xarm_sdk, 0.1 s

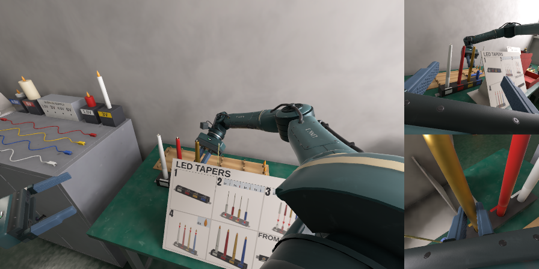R 469 -337 153, -16 80 -58, 98 21 1, 17. L 509 42 261, -5 -100 7, -100 5 -5, 110. Base. Head -39 34. Camera 95 -54 614, 64 -52 -56, -63 -78 0
right.set_servo_cartesian([468.6, -337.0, 153.2, 179.5, -54.7, 102.3])
right.set_gripper_position(133)
left.set_servo_cartesian([509.3, 42.2, 261.3, -36.0, -84.7, 123.2])
left.set_gripper_position(850)
base.move(0.0, 0.0, 0.0)
head.move(-39.2, 34.4)

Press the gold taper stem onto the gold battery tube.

right.set_servo_cartesian([467.9, -337.6, 140.4, 179.8, -53.3, 101.9])
right.set_gripper_position(0)
left.set_servo_cartesian([511.3, 40.9, 260.5, -34.9, -84.9, 122.2])
base.move(0.1, 0.0, 0.0)
